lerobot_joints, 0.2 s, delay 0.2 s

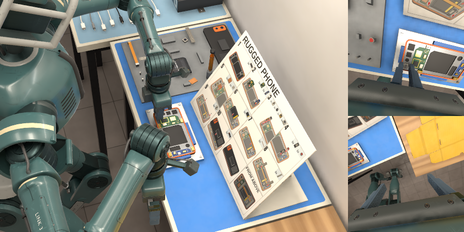R joints 104 81 -73 128 -68 113 -128, 300 -328 253, 0 0 -100, 0 -100 0, 110. L joints 74 31 -87 115 75 -91 93, 369 72 32, 0 -1 -100, 15 -99 1, 16. Torso joints 342. Base. Camera 233 -949 1360, 11 60 -79, 99 -14 2
{"right_j1.pos": 104.2, "right_j2.pos": 80.7, "right_j3.pos": -73.0, "right_j4.pos": 127.6, "right_j5.pos": -68.0, "right_j6.pos": 112.6, "right_j7.pos": -128.3, "right_grip.pos": 100, "left_j1.pos": 73.6, "left_j2.pos": 30.6, "left_j3.pos": -86.9, "left_j4.pos": 114.7, "left_j5.pos": 75.1, "left_j6.pos": -90.8, "left_j7.pos": 92.5, "left_grip.pos": 14, "t1.pos": 341.6, "forward.pos": 0.0, "left.pos": 0.0, "turn_left.pos": 0.0}

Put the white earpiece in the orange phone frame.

{"right_j1.pos": 104.2, "right_j2.pos": 80.7, "right_j3.pos": -73.0, "right_j4.pos": 127.5, "right_j5.pos": -68.0, "right_j6.pos": 112.6, "right_j7.pos": -128.3, "right_grip.pos": 100, "left_j1.pos": 74.4, "left_j2.pos": 30.7, "left_j3.pos": -86.0, "left_j4.pos": 115.3, "left_j5.pos": 76.2, "left_j6.pos": -91.8, "left_j7.pos": 92.8, "left_grip.pos": 22, "t1.pos": 341.5, "forward.pos": 0.0, "left.pos": 0.0, "turn_left.pos": 0.0}
